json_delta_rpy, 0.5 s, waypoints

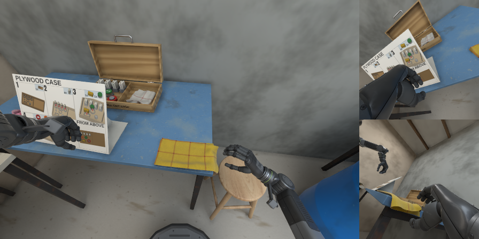R 411 -204 1, 41 85 -34, 28 24 93, 57, tips 15 11 124, 21 82 126, 4 83 126, -12 83 122, -27 85 109. L 377 342 176, 0 0 -100, -100 -8 0, 17, tips 15 -31 124, 21 -63 125, 4 -62 125, -13 -63 122, -28 -65 109. Base. Head 0 42. Camera 111 1 561, 69 0 -72, 0 -100 0

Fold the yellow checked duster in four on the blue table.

{"right": {"position": {"x": 0.4, "y": 34.7, "z": -5.3}, "rotation": {"roll": 0.2, "pitch": -9.6, "yaw": 3.1}, "grip": 0.60, "thumb": {"thumb_x": 0.1, "thumb_y": -0.5, "thumb_z": 0.0}, "index": {"index_x": 0.3, "index_y": 0.1, "index_z": 0.0}, "middle": {"middle_x": 0.0, "middle_y": 0.2, "middle_z": 0.0}, "ring": {"ring_x": 0.0, "ring_y": -0.2, "ring_z": 0.0}, "little": {"little_x": 0.0, "little_y": 0.1, "little_z": 0.0}}, "left": {"position": {"x": 0.1, "y": 0.0, "z": 0.2}, "rotation": {"roll": -0.4, "pitch": 0.3, "yaw": -0.1}, "grip": 0.18, "thumb": {"thumb_x": -0.2, "thumb_y": 0.6, "thumb_z": 0.1}, "index": {"index_x": 0.0, "index_y": -0.5, "index_z": -0.7}, "middle": {"middle_x": 0.1, "middle_y": -0.8, "middle_z": 0.3}, "ring": {"ring_x": 0.0, "ring_y": 0.6, "ring_z": -0.3}, "little": {"little_x": 0.1, "little_y": 0.5, "little_z": 0.0}}, "base": {"forward": -0.5, "left": -0.2, "turn_left": 0.0}, "head": {"pan": -0.1, "tilt": 0.0}}
